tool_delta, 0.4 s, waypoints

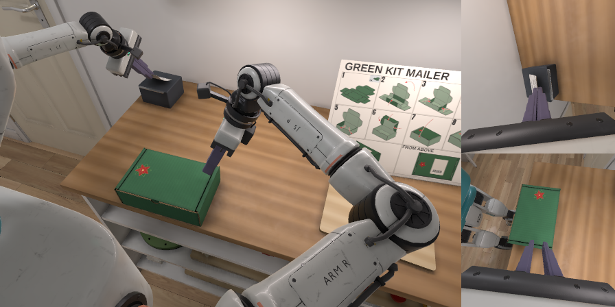R -51 521 428, -39 92 1, 26 10 96, 22. L -280 513 819, 21 82 53, -30 57 -76, 0. Base. Camera 647, 0 75 67, 100 0 0

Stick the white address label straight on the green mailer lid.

R500500500 L519482459500500500501 B499500500
